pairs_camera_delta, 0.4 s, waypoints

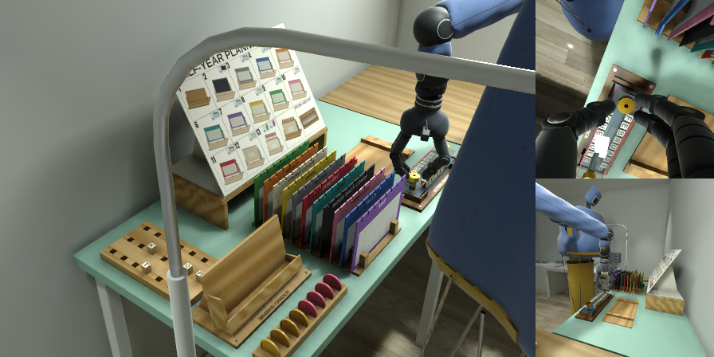R 368 -19 1422, -1 83 55, -96 -16 23, 27, tips 0 -26 176, 15 24 177, -15 25 178. Base. Camera 856, 0 -83 -56

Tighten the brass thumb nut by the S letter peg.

position x=+0 y=-54 z=-36 rotation rx=+0.0 ry=+0.0 rz=-0.1 grip=+4 thumb thumb_x=+0 thumb_y=-2 thumb_z=+0 index index_x=+0 index_y=+2 index_z=+1 middle middle_x=+0 middle_y=+1 middle_z=+0 | base forward=+0 left=+0 turn_left=+0.0
